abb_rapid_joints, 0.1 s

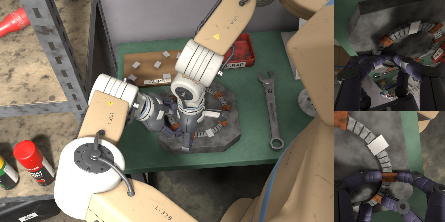R joints 107 -9 -117 90 -60 16 79, 349 -28 31, 0 0 -100, -35 94 0, 18, tips 0 -18 127, 0 16 128. L joints 101 4 -116 75 -38 38 -60, 384 -29 74, -27 -50 -82, 59 -76 27, 13, tips 0 15 146, 0 -15 147. Torso joints 493. Base. Camera 74 376 896, 36 -42 -83, -81 -58 -6
T_ROB_R: MoveAbsJ [107.4,-8.9,-117.0,90.3,-60.4,15.5,79.0], vmax, fine, tool0;
T_ROB_R: g_MoveTo 17.6;
T_ROB_R: Set_thumb [0.0,-17.9,127.3];
T_ROB_R: Set_index [0.0,16.3,127.8];
T_ROB_L: MoveAbsJ [100.9,4.4,-115.9,75.4,-37.6,38.2,-60.4], vmax, fine, tool0;
T_ROB_L: g_MoveTo 13.4;
T_ROB_L: Set_thumb [0.0,15.4,146.1];
T_ROB_L: Set_index [0.0,-14.6,146.5];
Set_torso [492.7];
Set_base [0.0,0.0,0.0];

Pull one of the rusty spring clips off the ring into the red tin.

T_ROB_R: MoveAbsJ [107.4,-8.9,-117.0,90.4,-60.4,15.4,79.0], vmax, fine, tool0;
T_ROB_R: g_MoveTo 0.0;
T_ROB_R: Set_thumb [0.0,-6.2,122.4];
T_ROB_R: Set_index [0.0,-1.9,117.4];
T_ROB_L: MoveAbsJ [100.9,4.4,-115.9,75.5,-37.6,38.1,-60.4], vmax, fine, tool0;
T_ROB_L: g_MoveTo 13.6;
T_ROB_L: Set_thumb [0.0,15.9,145.9];
T_ROB_L: Set_index [0.0,-14.5,146.8];
Set_base [0.0,-0.1,0.0];
